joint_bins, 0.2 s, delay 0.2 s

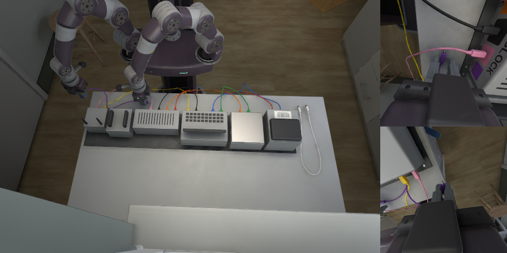R joints 43 9 20 115 0 36 -32, 296 -406 82, 0 0 -100, -18 -98 0, 10. L joints -54 21 27 95 1 36 140, 286 -124 29, -1 0 -100, 100 -5 -1, 24. Torso joints 621. Base. Camera 914 155 1139, -41 -4 -91, -4 100 -2

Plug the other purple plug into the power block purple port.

128 128 128 128 128 128 128 15 129 129 129 128 130 125 126 31 128 128 128 128
